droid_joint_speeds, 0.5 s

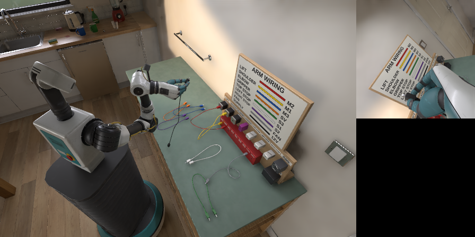R joints 53 -2 133 -60 -103 87, 400 -377 501, 93 -34 -16, -36 -92 -13, 2, tips 16 34 124, 16 56 126, 6 45 63, -10 43 56, -22 42 50. Torso joints 350. Base. Camera -276 -711 1039, 60 35 -72, 45 -89 -6

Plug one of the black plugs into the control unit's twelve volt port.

[-0.53, 0.30, -0.05, 0.27, 0.01, 0.55, 1.00, 0.000, 0.000, 0.000, 0.000, 0.000, 0.000, 0.000, 0.000, 0.000, 0.000, 0.000, 0.000, 0.000, 0.000, 0.000, 0.000, 0.000, 0.000, 0.000]
